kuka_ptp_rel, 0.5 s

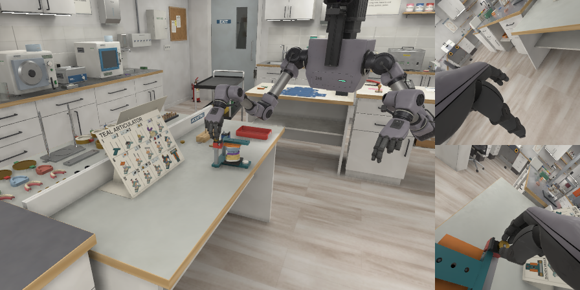R joints 29 14 94 22 -86 -9, 611 -332 166, 2 1 -100, 98 22 2, 14, tips 15 32 124, 22 60 125, 5 62 125, -11 41 62, -27 38 56. L joints 7 40 129 40 -89 16, 470 360 214, 0 0 -100, -98 17 0, 96, tips 15 10 124, 26 -103 125, 5 -104 125, -11 -40 66, -27 -37 59. Torso joints 733. Base. Camera 1635 516 650, -72 -59 -37, -64 77 0

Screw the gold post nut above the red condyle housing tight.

R: PTP_REL {A1 4.06, A2 -14.73, A3 -11.55, A4 -46.71, A5 -3.68, A6 48.42}
R: GRIP(0.2)
R: SET_thumb({thumb_x -0.4, thumb_y 2.8, thumb_z -0.5})
R: SET_index({index_x -0.1, index_y -1.4, index_z -0.6})
R: SET_ring({ring_x -0.1, ring_y 0.5, ring_z -1.7})
R: SET_little({little_x 0.0, little_y 1.0, little_z -1.2})
L: PTP_REL {A1 -0.07, A2 0.00, A3 0.06, A4 -0.01, A5 0.00, A6 0.04}
